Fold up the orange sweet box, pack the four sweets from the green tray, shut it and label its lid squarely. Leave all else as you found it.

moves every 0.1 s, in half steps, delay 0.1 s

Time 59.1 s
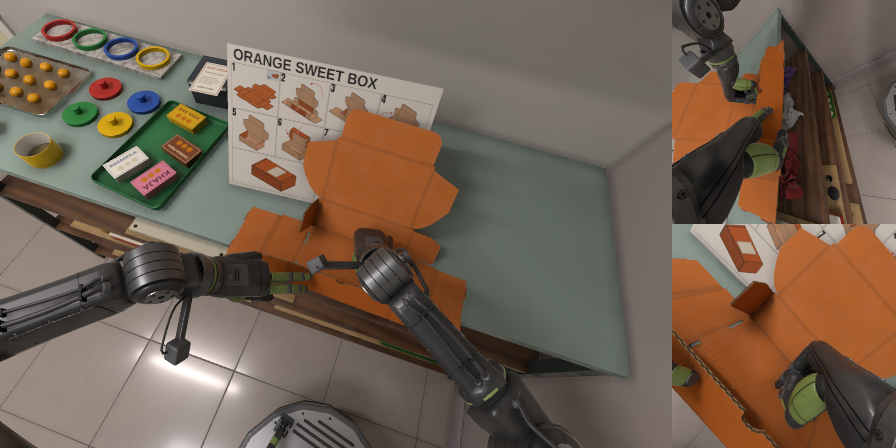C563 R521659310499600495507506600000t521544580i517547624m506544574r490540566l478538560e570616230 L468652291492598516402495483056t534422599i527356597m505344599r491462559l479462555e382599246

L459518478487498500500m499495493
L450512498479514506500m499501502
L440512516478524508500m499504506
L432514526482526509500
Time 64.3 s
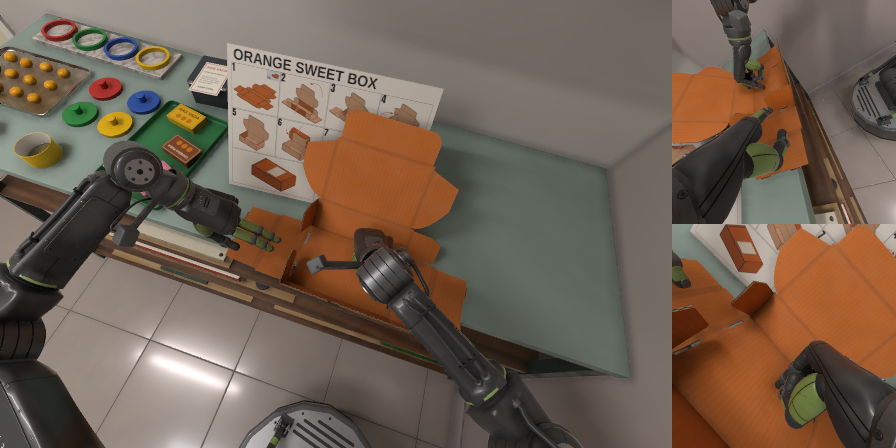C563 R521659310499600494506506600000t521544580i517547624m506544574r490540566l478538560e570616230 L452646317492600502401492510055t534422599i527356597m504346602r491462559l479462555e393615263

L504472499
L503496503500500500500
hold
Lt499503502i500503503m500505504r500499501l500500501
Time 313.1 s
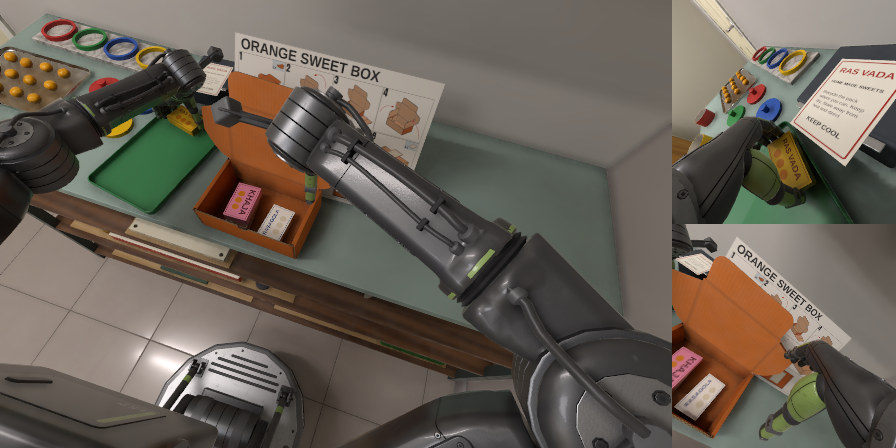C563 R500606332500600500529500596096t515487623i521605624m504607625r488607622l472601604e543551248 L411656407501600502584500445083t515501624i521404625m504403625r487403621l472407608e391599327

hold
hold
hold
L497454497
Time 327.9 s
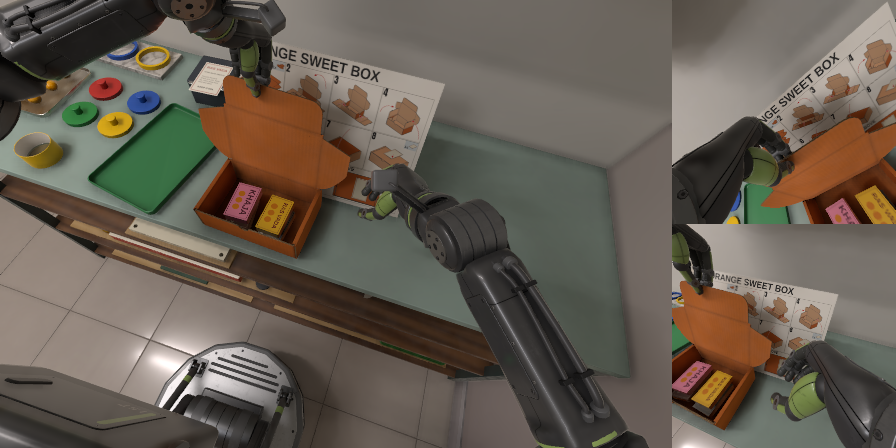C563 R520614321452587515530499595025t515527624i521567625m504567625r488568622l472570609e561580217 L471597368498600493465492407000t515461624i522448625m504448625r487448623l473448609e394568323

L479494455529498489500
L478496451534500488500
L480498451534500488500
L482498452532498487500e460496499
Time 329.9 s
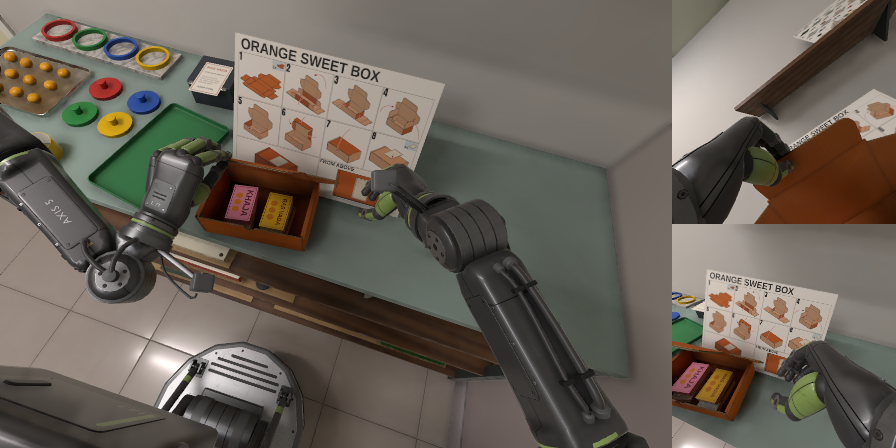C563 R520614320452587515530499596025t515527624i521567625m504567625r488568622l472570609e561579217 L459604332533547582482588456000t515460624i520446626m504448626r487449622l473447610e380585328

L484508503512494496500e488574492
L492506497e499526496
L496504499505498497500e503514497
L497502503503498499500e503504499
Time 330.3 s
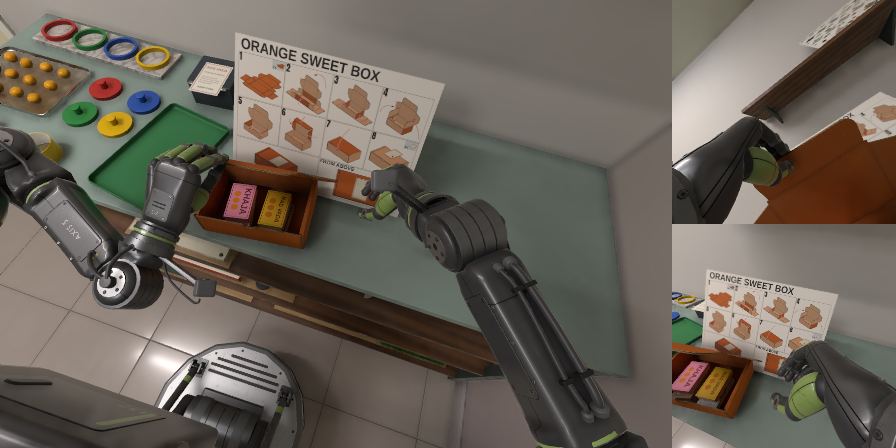C563 R520614320452587515530499595025t515527624i521567625m504567625r488568622l472570609e561579217 L458605332533540586486592462000t515460624i520446626m504448626r487449622l473447610e377605327

L495500503e500502500
hold
hold
R492504499502486494500t500497500i500503500m500503500r500503500l500502500 L497494509493500502500e492512497
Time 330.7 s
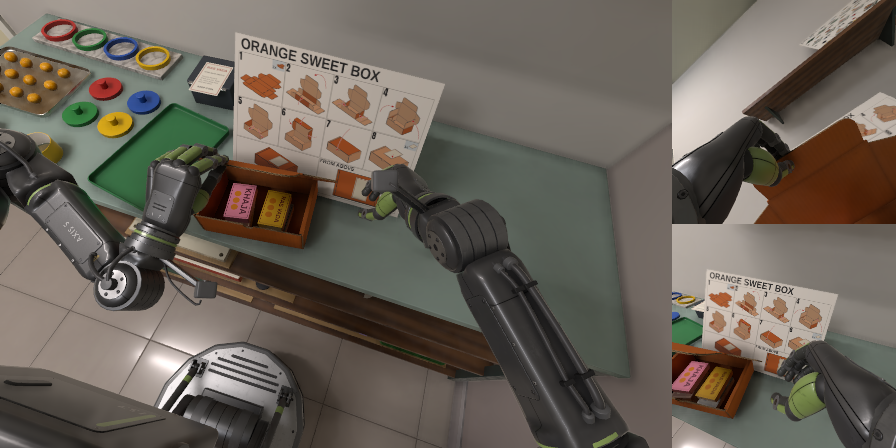C563 R520614320452587515530499595025t515527624i521567625m504567625r488568622l472570609e560579217 L458606332532539586486592463000t515460624i520446626m504448626r487449622l473446610e377605327

R486510497503474486500 L498486518486500504500e486516497
R485512499503470484500e498492512 L497484522484500505500e489508496
R485512499503468484500 L497484522483500507500e489492501
R484512499503468484500 L497484520483500507500i500512495r501506497l500502499e491484503
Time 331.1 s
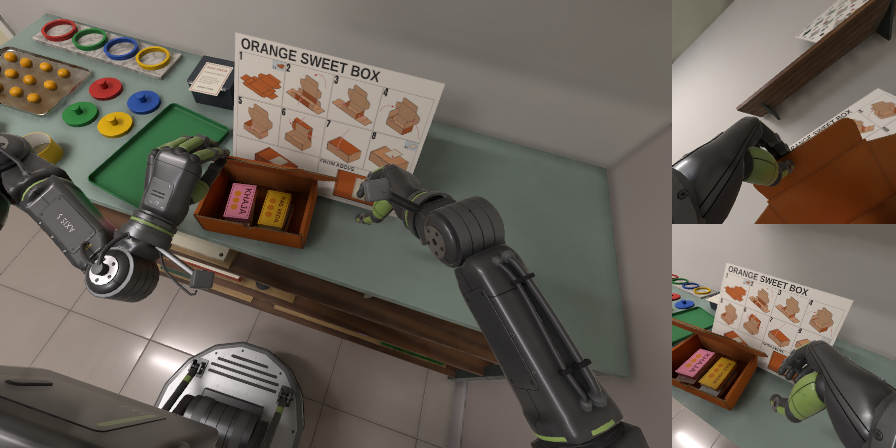C563 R518616320457590509514497599031t515524624i521570625m504570625r488570622l472572609e560579219 L458604334532547582483588456000t515460624i520446626m504448626r487449622l473447610e374607327

R484514497503468484500 L497482520484500505500
R486514497503468484500 L498482518484502505500
R484512497505470485500 L499482516485502506500
R484512497505470485500 L497488508491500501500
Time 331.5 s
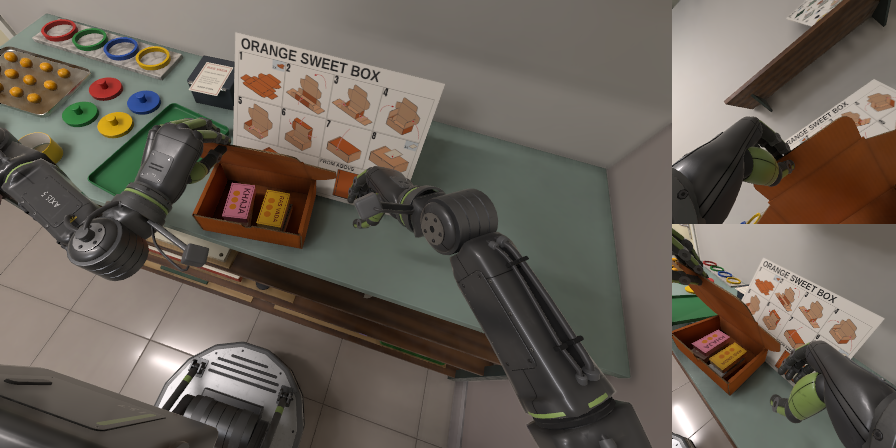C563 R516620320467594502488494599031t515524624i521570625m504570625r488571622l472572609e560578223 L458601339530560574478580445000t516460624i522446626m504448626r487450622l473448609e372604327

R482512498505468485500
R482514498504468487500 L497496497500500500500
R481514500505468485500
R479514499505470485500
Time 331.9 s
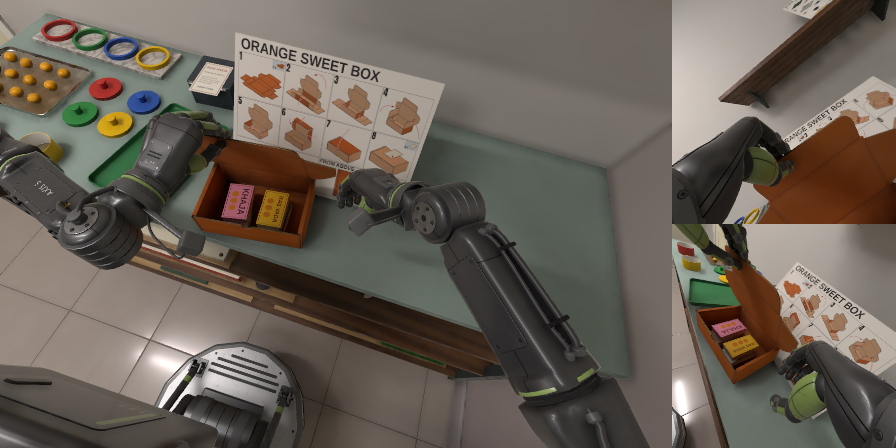C563 R513624319477597498464493593031t515524624i521570625m504570625r488571622l472572609e560578227 L458600340529563572477577441000t516460624i522446626m504448626r487450621l473448609e372603327

R475514500507470485500
R474514502508470488500e494494523 Lt500481493i498513495
R472516503508468488500
R469516504511470487500
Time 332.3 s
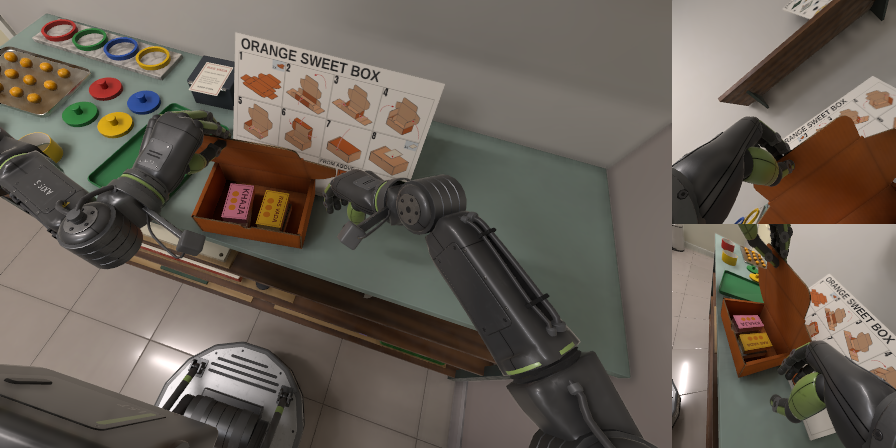C563 R508627320488599499443494582031t515524624i521570625m504570625r488571622l472572609e559577232 L458600340529563572476577441000t516460624i522446626m504448626r487450621l473448609e372603327

R465516505513470487500
R462516506512468489500
R464518507512470489500
R464518507514470490500
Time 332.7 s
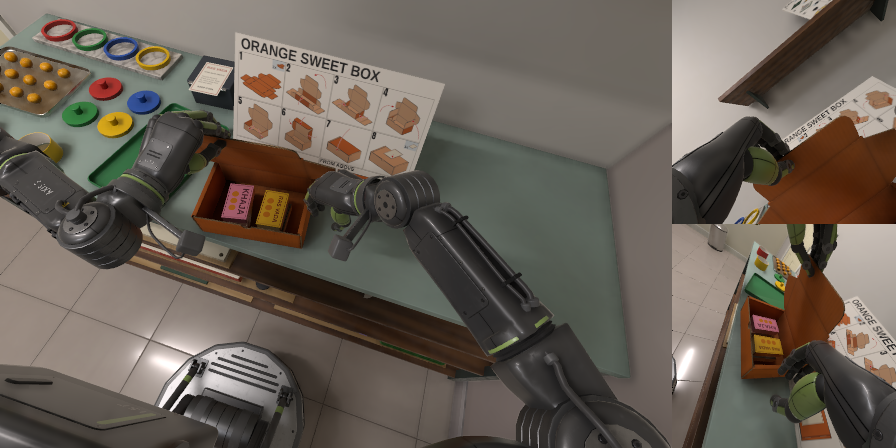C563 R502632322496600505424493565031t515524624i521570625m504570625r488571622l472572609e558578238 L458600340529563572476577441000t516460624i521446626m504448626r487450621l473448609e372603327

R462518506514470490500
R465522505511472491500
R469526504511474493500e491504528
R480532504508484494500
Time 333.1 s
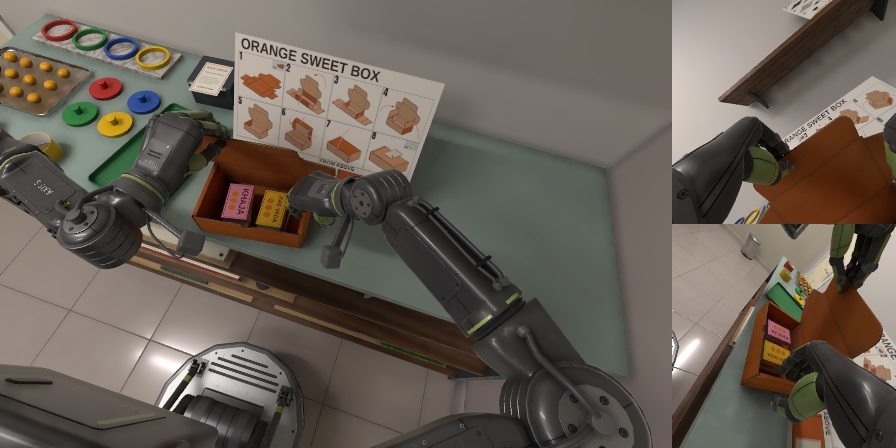C563 R494636324501599515411494545031t515524624i521570625m504570625r488571622l472572609e556580245 L458600340529563572476577441000t516460624i521446626m504448626r487450621l473448609e372603327

R489536501503492497500
R496540499
R500538500
R498522499
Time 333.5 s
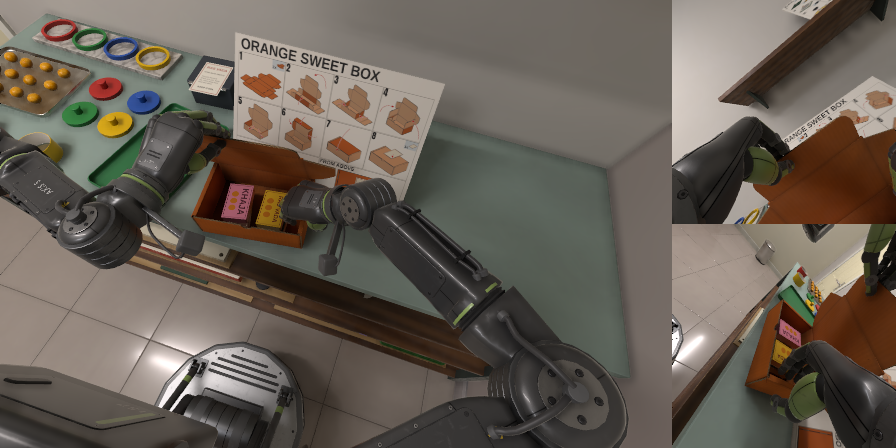C563 R492645325502598518407495537031t515524624i521570625m504570625r488571622l472572609e555582248 L458600340529563572476577441000t516460624i521446626m504448626r487450621l473448609e372603327

hold
hold
R496498499500498500500t500505500i500495500m500494500l500494500 Li499514494l499500500
R496500499497496501500t500511500i500489500m500488500l500488500
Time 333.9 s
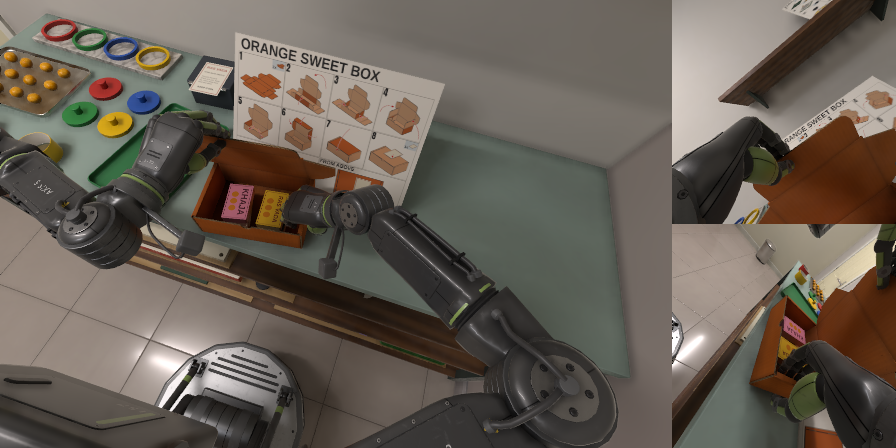C563 R492648325502598518407495537031t515524624i521570625m504570625r488571622l472572609e555583249 L458600340529563572476577441000t516460624i521446626m504448626r487450621l473448609e372603327

R496500501496496501500i500489500m500488500l500488500
R496500501494496498500i500495500m500499499l501495500
R498502499494496498500t501504498i500500499m500499498r500498499 Ll501501500
R499502497494496500500t502516493i499494496m500496497r500496499 L496496499503500499500
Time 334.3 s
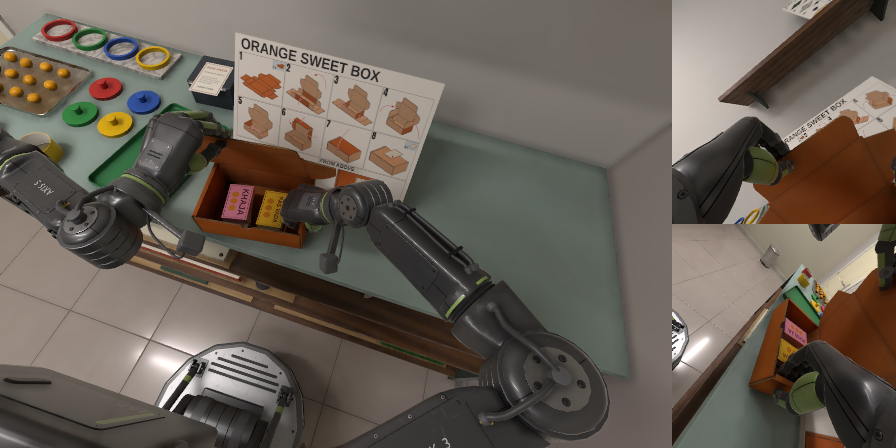C563 R491648325501599515406496534012t515534624i521560625m504563625r488571622l472562609e554584251 L458600340529563572476577441000t516460624i521446626m504448626r487450621l472448609e372603327

R496502492496496501500t504527486i499486493m501491496r500495499l500499500 L497496497503504499500
R494504485498494499500t504527486i499486494m501491496r500496499l501498499 L497498495501508498500
R491502482t504527486i500484494m501489496r500496499l501497499 L496498494500510500500
R489502482498496499500 L497498495502510501500
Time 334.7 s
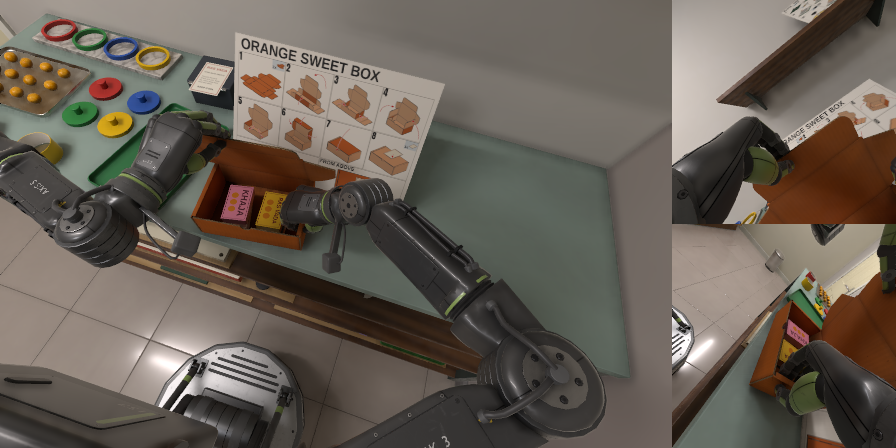C563 R491648324501599514405496530005t516540621i520558623m504561624r488565620l472560609e554584251 L458600339532563571474578442000t515460624i520446626m504448626r487451621l473448609e370603327

R489502482498496499500t504527486i499483493m500489496r500498500l501499500 L497498495503510499500
R491502482497496501500t503528486i498482493m500489496r500498500 L497500495501510498500
R491502482498496499500 L497500495500510500500
R491502482498496499500 L497500495500510500500
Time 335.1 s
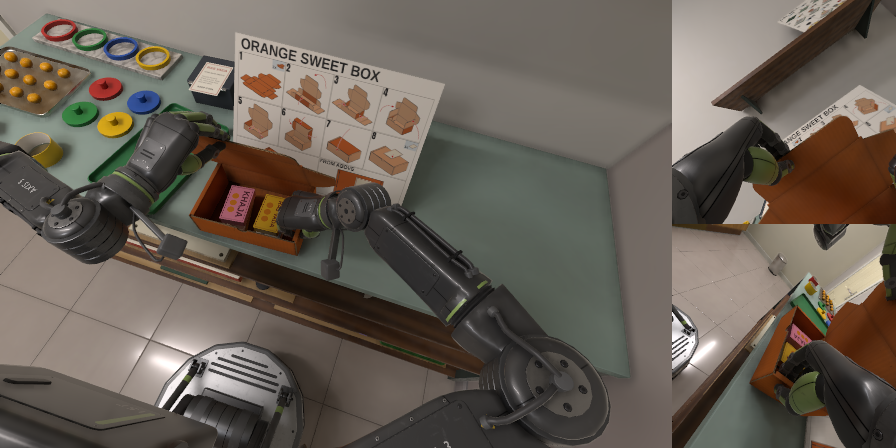C563 R489648321500599514404496528004t517540621i522558624m504559625r488563620l473559609e555584250 L458600339537563568470578445000t515460624i520446626m504448626r487451621l473448609e365603326

R494504487498496499500r500498500
Lt499482493i499515494r501504498
Rt501527486
hold
Rt501526487i497482492m500491496r500498500 L498500499503500499500
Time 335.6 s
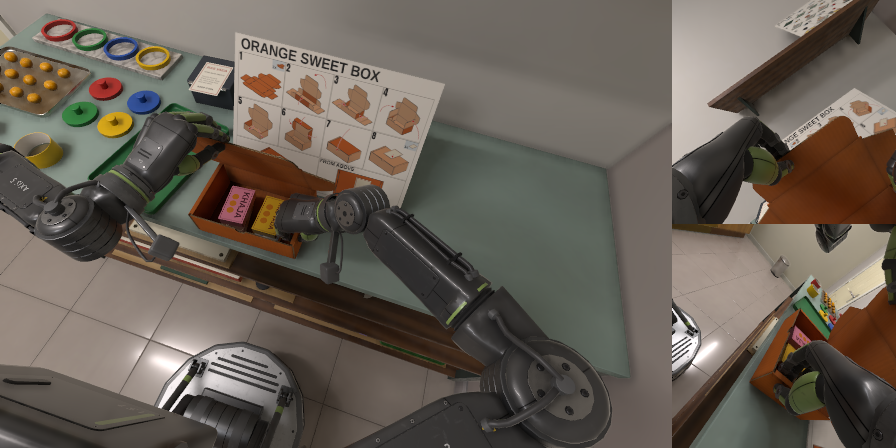C563 R489648319500599514403496526003t517540622i523558625m504559625r488561620l473559609e555585249 L458600338540563567468578446000t515460624i519445626m504448626r487450621l472448609e363603326

L495506490508498496500
L491514478513496494500e504516499
Rt501525488r500498500e496494505 L487518475514494490500
L487520475516494491500
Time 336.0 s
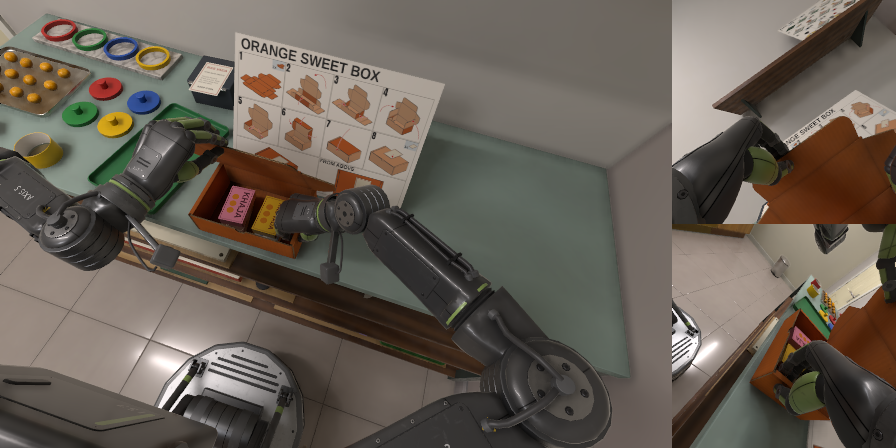C563 R489648319500599514403496526003t517540622i522558625m503559625r488560620l473559609e555585249 L457601336540559570470581450000t515460624i519445626m504448626r487450621l472448609e363605326

L488522479518492491500
L488524485518490489500
R497504497t500524488i498483492m501492496r500497499 L493528496521488488500
L498532506523486487500e517546487
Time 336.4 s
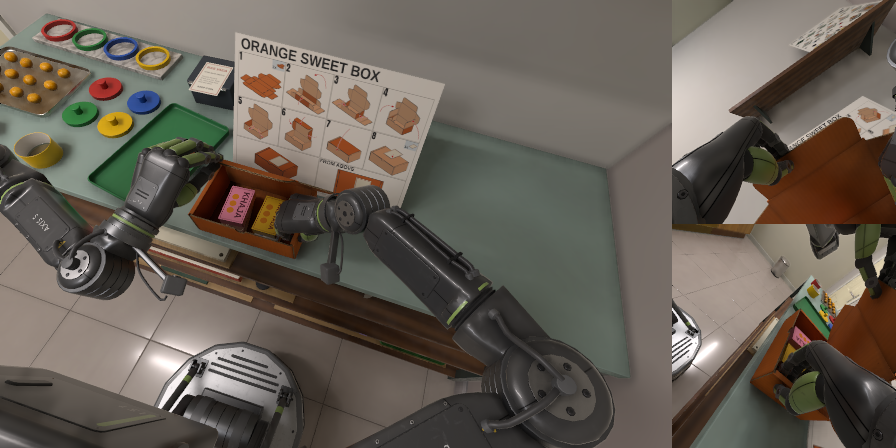C563 R489648319500599514403496526004t517540622i522558625m503559625r488559621l473559609e555584249 L456605331541546579478589459000t515460624i519446626m504447626r487449622l472447610e366612325

L501532517523486489500e510552482
L504530527520486492500t500483493l502505498e507556479
L506526532515486492500e506550481
Rt500526487i498482492m501491496r501497499 L504522531513488492500e507534485
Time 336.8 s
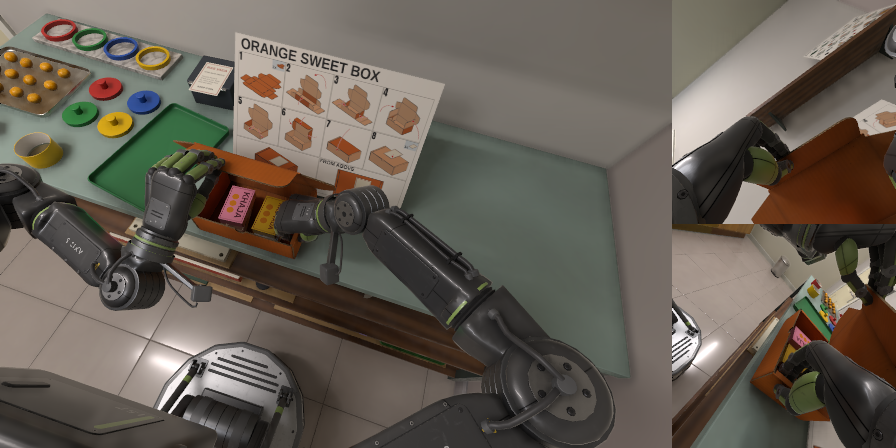C563 R488648319500599514403496526004t517540622i522558624m504558624r487559621l473559609e554583250 L456608332537528589489596474000t515459624i519447626m504446626r487447622l472447610e369622322

L503520528513490494500i501512495l499500500
L504520527515490494500
L504520527513492494500
L504520527512494496500
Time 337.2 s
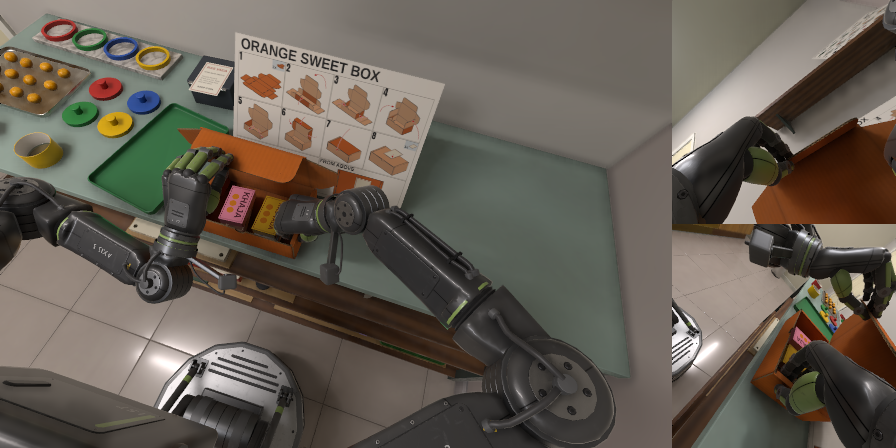C563 R488648319500599513403496525003t516540622i519558624m504558624r488559621l473559609e554583250 L458612338531516594495599484000t515461624i521448625m504447626r487448622l472449609e371627320

L503520524509496497500
L501522523509498499500
L501518517504500499500
hold
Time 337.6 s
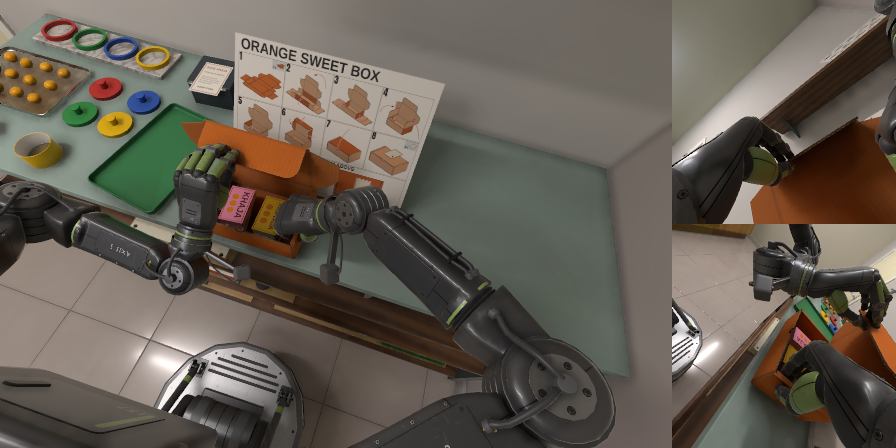C563 R488648318500599513403497525003t515540622i518558624m504558624r488559621l473559609e555583250 L459614343530506595498600494000t515461625i522447626m504446626r487448622l472449609e372628319

hold
L496508505496498501500
hold
hold
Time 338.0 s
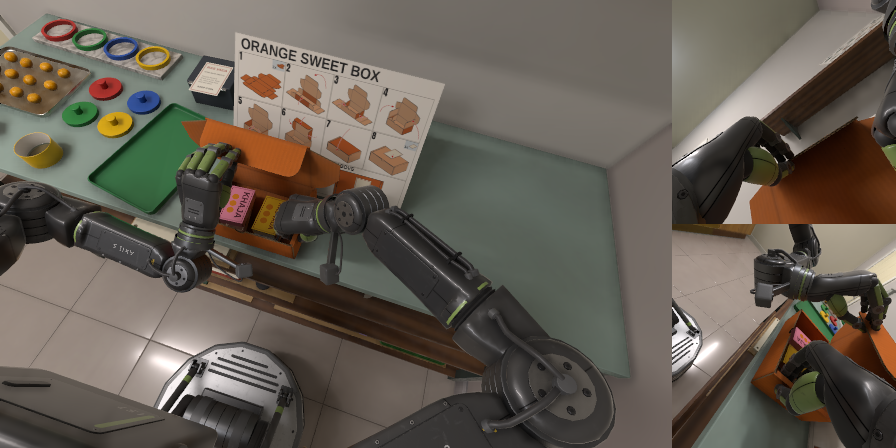C563 R488648319500599513403497525003t515540622i518558624m504558624r488559621l473559609e554583250 L460614343530505595499600495000t515462625i522447626m504446626r487448622l472449609e372628319

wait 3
L497508503493500502500
L494496500484500505500
L493484496474500508500e496486507
L492476493470502509500e497480509
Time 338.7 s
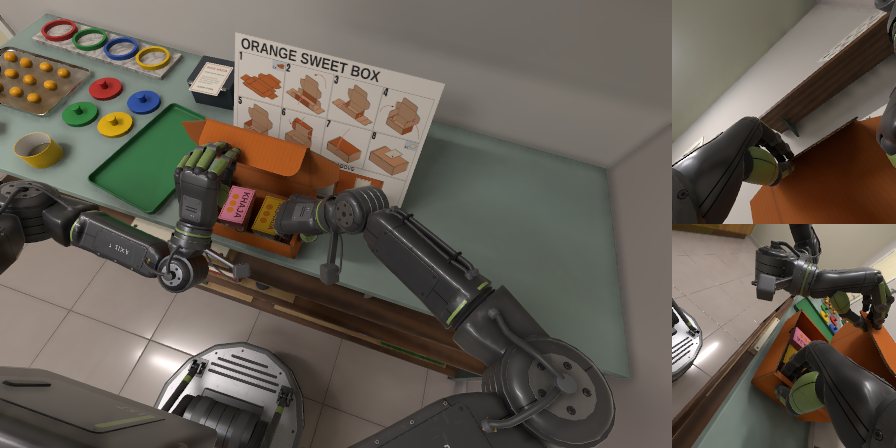C563 R488648319500599513403496525003t515540622i518558624m504558624r488559621l473559609e554583250 L459613343530512595497599489000t515462625i522447625m504446626r487448622l472449609e371628319

L492472493470502509500e497480509
Rt500525488i501481492 L492472493470502509500t501480492i498510496r502507496l501501500e501482509
L492472493472502508500
L494482494484502505500
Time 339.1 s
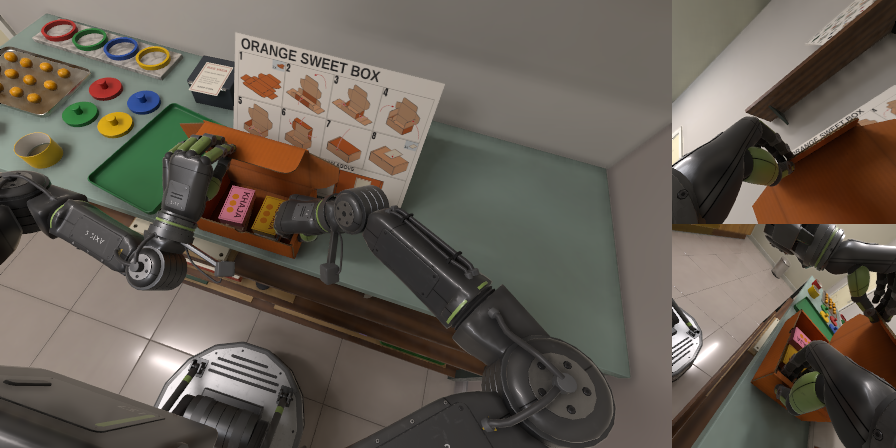C563 R488648319500599513403496525003t515540622i517558624m504558624r488559621l473559609e554583250 L459608341530534589489594468000t515461625i521448625m504447626r488449622l472449609e371623321

Lr501504498
Ri504480491
hold
R496498499500500500500i502481492m500492496
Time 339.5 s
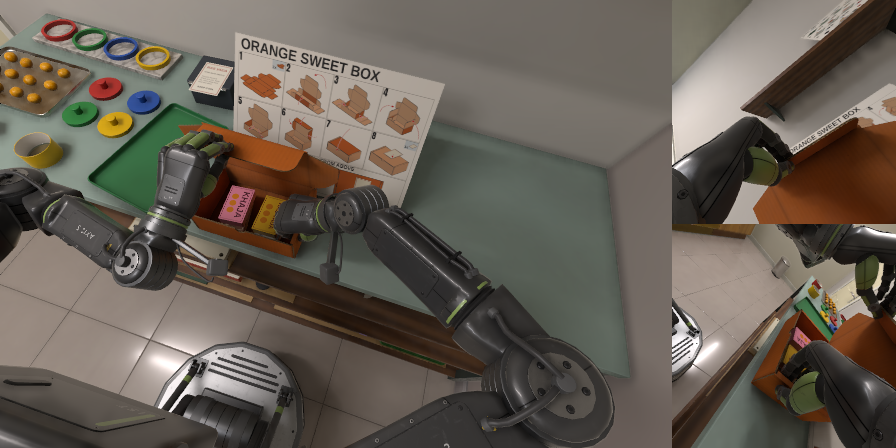C563 R488648319500599513403496525004t515540622i521558624m504558624r488559621l473559609e555583250 L458607340530538587488592464000t515461624i520448625m504447626r488448622l473449609e371622322

R497498497i498484493
L496498499
hold
Rt501522490i498486494m501493497 L496498499497500501500t501483493i500508496r500503498
R499500497t500509497i499494498m500497499r500499499 Lt500493498i500504499m500502499r500501499
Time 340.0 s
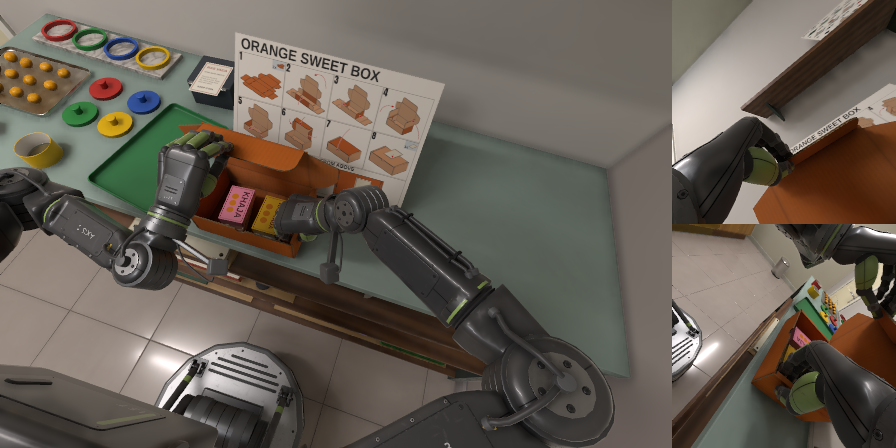C563 R488648319500599513403496525004t515539622i522558624m503558624r488558621l473559609e555583250 L458607340530538587488592464000t515461624i520448625m504447626r489448622l473449609e372622322

R499502497t500499500i500501500m500501500r500501500l500501500 L496496499496498501500t500501500i500499500m500499500r500499500l500499500
Rt500497500i501503500m500503500r500503500l500503500 L495496496496498501500t500503500i499498500m500497500r500497500l500497500
R500502500t500495500i501504500m500504500r500505500l500505500 L495496496496498501500t500504500i500496500m500495500r500495500l500495500
Rt500491501i500507500m500507500r500507500l500509500 L495496496496500501500t500514499i500483500m500485499r500488500l499483500
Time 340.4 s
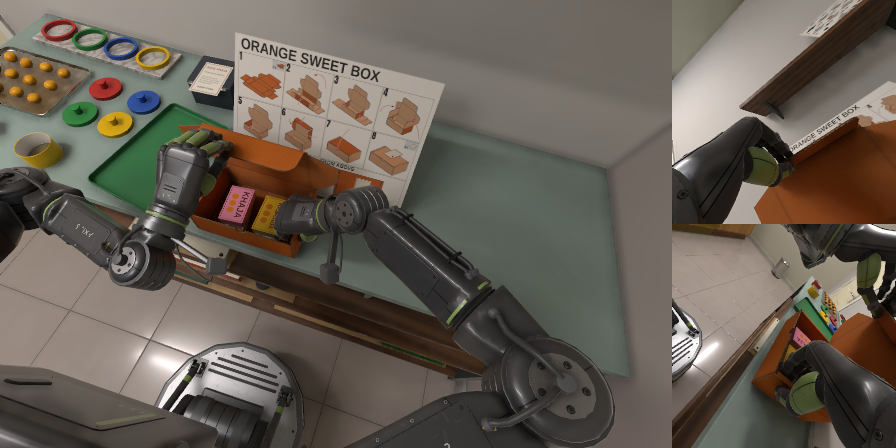C563 R488648319500599513403496525008t514538622i522560625m504560625r488560621l473560609e555583249 L458607340529541586487591461002t515463625i521446626m504445626r488447622l473448609e372622322

R498498499t500491501i499507500r500506501 L497494497496500501500t500511500i500483500m500488500r500491500
Rt500493502i499504501 L497494497496500501500t500507500i500489499m500492499r500491500
R497496497500502500500 L496494492496500501500i500499500r499495500l500495500
R498476499498506499500t501498501 L491486476486498504500i500503500
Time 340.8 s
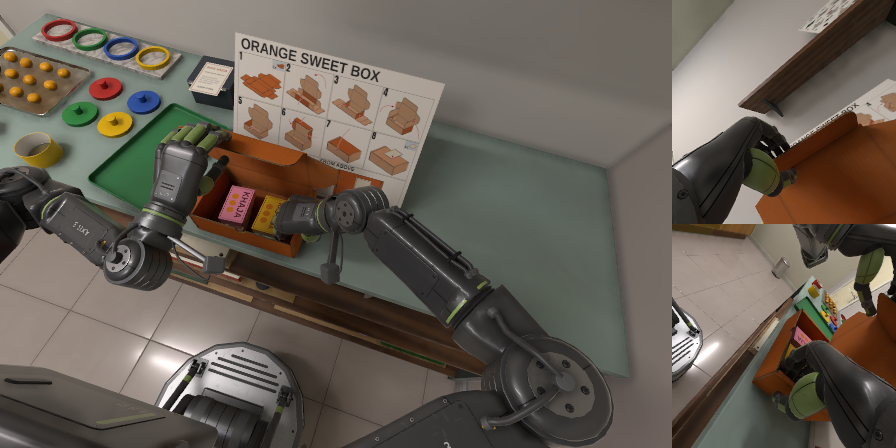C563 R488648319500599513403496525024t514528623i522568625m503567625r488567621l473569609e555584249 L458606340529545585486590458028t515474624i521430625m504432626r488436621l472432609e373622322

R502450501496514501500 L487478458476498509500
R507440498492522504500 L486478460474500508500e534486507
R514446496491528508500 L489482475479502506500m500501500
R520456498491532509500 L491480491482504503500
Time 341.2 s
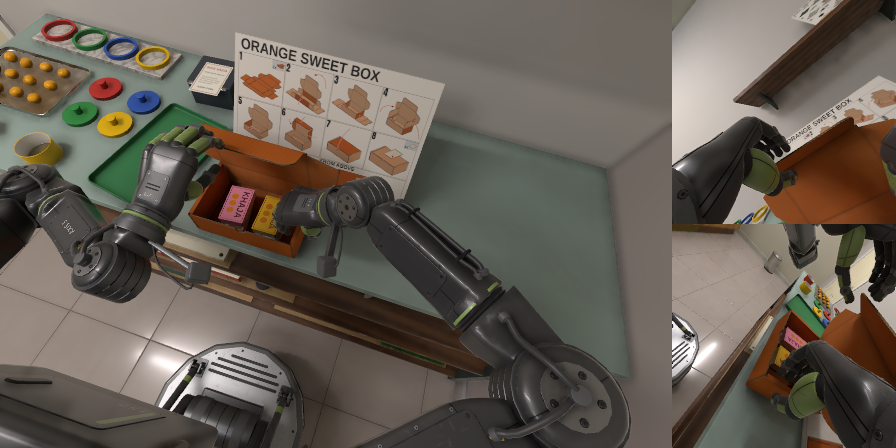C563 R489640319500600510406496535026t515526624i522568626m503567625r488567622l473569609e555580247 L456604333526558577482582445027t515474625i521432625m504432625r487432621l472430609e379620323

R523466499489534509500e507484473 L489476501480504502500
R526472498489534509500e504482476 L486472510473504504500
R526472498489534509500 L485466514467506504500
R526472498489534509500 L482466517466506501500
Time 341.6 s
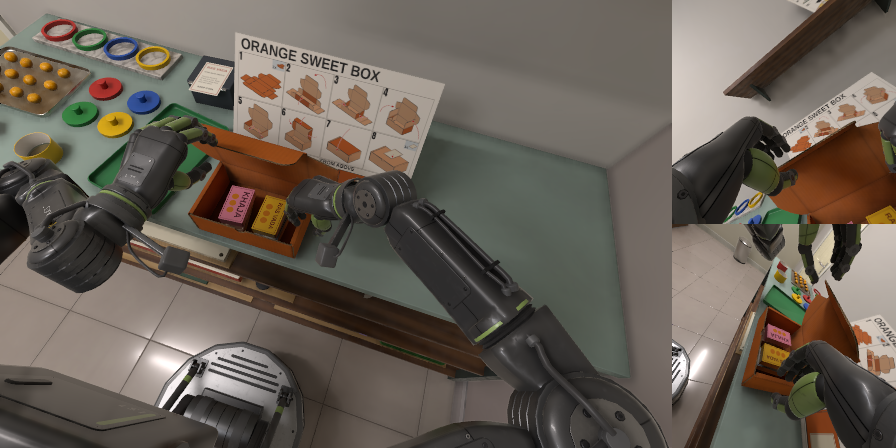C563 R495632318494600502419494558026t515526624i522568626m503567625r488567622l473569609e557577241 L454599332526571566478571433026t515474625i521433625m504433625r487432621l472430609e381617324

R525472496491532509500 L478470522466506499500
R525472496491532509500 L470480532466508495500
R526472498489534509500 L461490542467508491500e454504499
R525470500489534509500 L453498547468506487500e427496499
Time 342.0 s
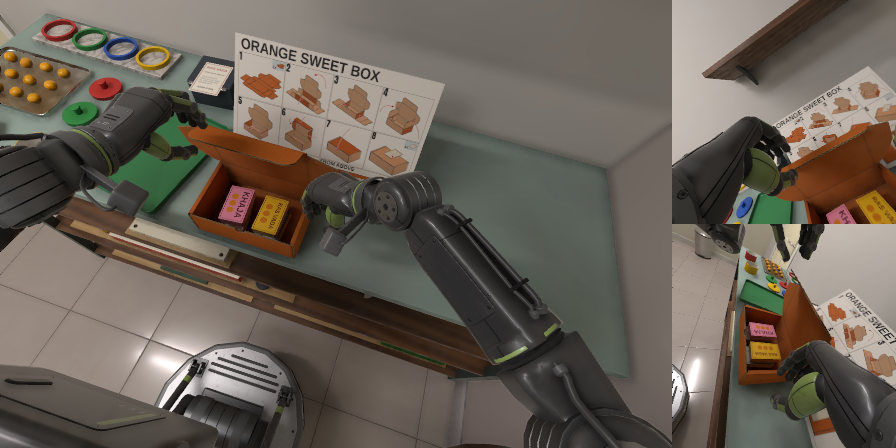C563 R501627318487599497437494577026t515526624i522568626m503567625r488567622l473569609e558575235 L450594337530585544474551418026t515474625i521433625m504433625r487432621l472430609e380616324

R522472499491534509500 L452500549469506485500e415490497
R520474503492534512500 L452502549467506485500e429498491
R519476506494532513500 L455502546468506487500
R515476511496532513500 L457508547469504485500
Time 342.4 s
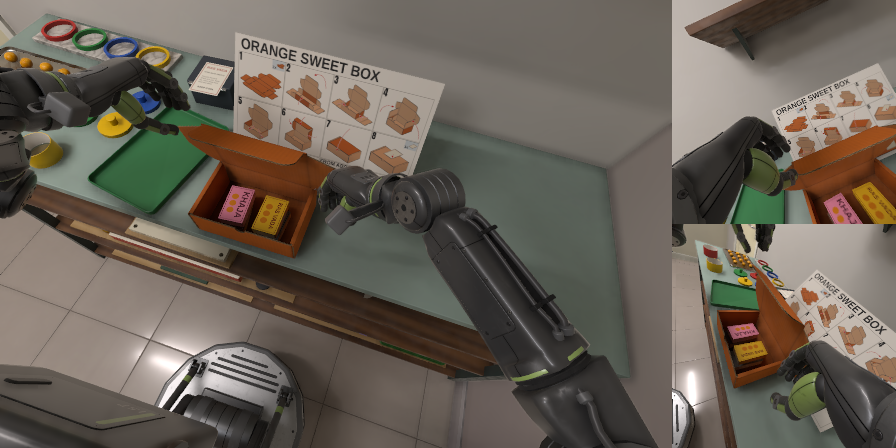C563 R506621318478597494460497591026t515526624i522568626m503567625r488567622l473569609e559574230 L440594347540590520474531409026t515474625i521433625m504433625r487432621l472430609e364615323

R512478515497534516500 L457514547470502484500
R506478519496532518500 L460524539473498480500
R503480522498530518500 L462534532475490479500
R503480524501532517500 L469542523478486478500
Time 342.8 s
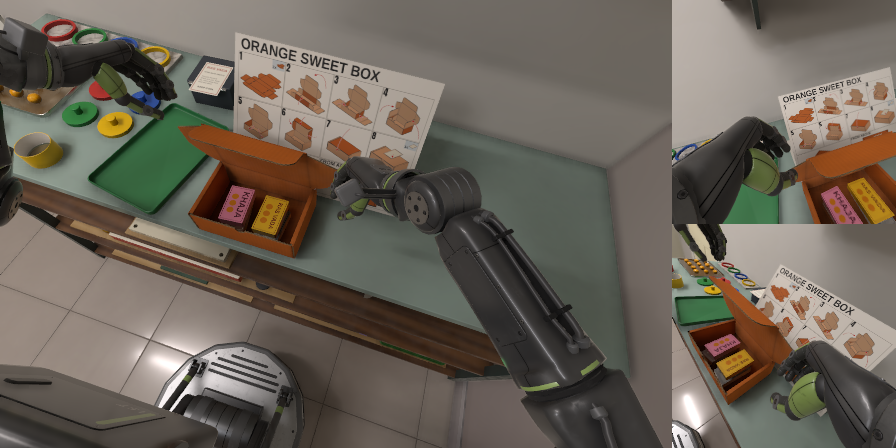C563 R509616322465594498485497599026t515526624i522568626m503567625r488567622l473569609e559574228 L432598356551586498476513404026t515474625i521433625m504433625r487432621l472430609e357620320

R503482524503532518500e496486501 L473546518482484477500
R500482525502530520500e495484503 L482532509488488485500
R500482525502530520500e496490505 L493510502
R500482525502532520500
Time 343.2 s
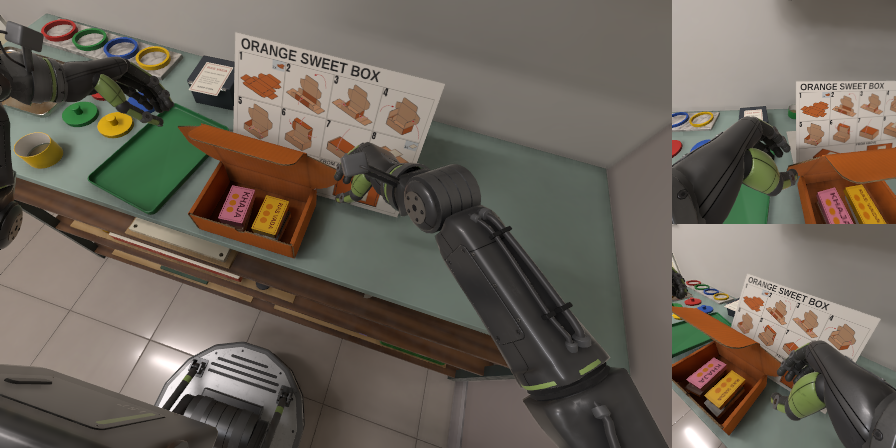C563 R509612328453588508509495599026t515526624i522568626m503567625r488567622l473569609e558572228 L427606361564577493487502401026t515474625i521433625m504433625r487432621l472430609e352630314

R500482525500532519500
R500482525500532519500
R501482523502532520500
R497488514502520513500 L499498497501500498500
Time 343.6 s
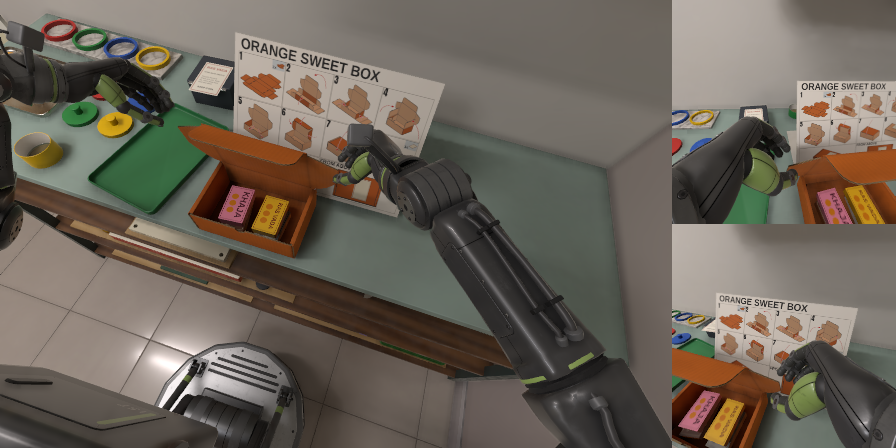C563 R509609335444580522534498594026t515526624i522568626m503567625r488567622l473569609e557569230 L427606361564577493487501401026t515474625i521433625m504433625r487432621l472430609e352630314

R497494503501508504500
hold
hold
R484518499e503512511 L513518492
